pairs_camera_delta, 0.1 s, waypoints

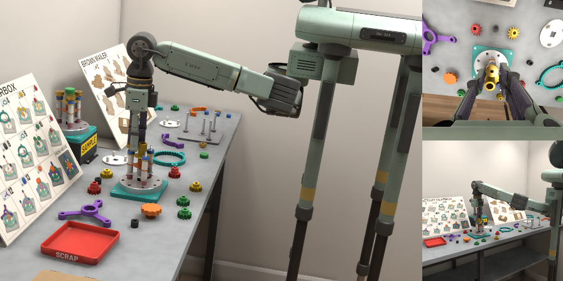R -195 4 1427, -11 94 31, 2 -31 95, 28. Base. Camera 600, 10 -94 -31

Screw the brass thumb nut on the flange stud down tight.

position x=-28 y=-3 z=-1 rotation rx=+0.0 ry=+0.1 rz=-0.2 | base forward=+0 left=-1 turn_left=+0.0
